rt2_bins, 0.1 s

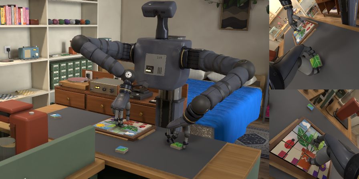R 420 -5 44, -17 2 -98, 98 2 -17, 53, tips 15 13 125, 24 81 126, 7 81 125, -10 42 57, -22 41 51. L 494 308 25, 0 0 -100, 25 97 0, 43, tips 15 -17 125, 23 -75 125, 6 -75 125, -10 -40 66, -21 -40 59. Base. Camera 1718 781 540, -85 -48 -22, -50 87 3

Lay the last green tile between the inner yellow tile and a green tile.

0 129 125 131 127 128 124 98 128 128 128 128 128 128 128 128 128 128 128 129 128 128 128 128 128 131 128 128 128 186 128 123 127 128 130 128 128 130 127 128 128 127 128 128 127 128 128 128
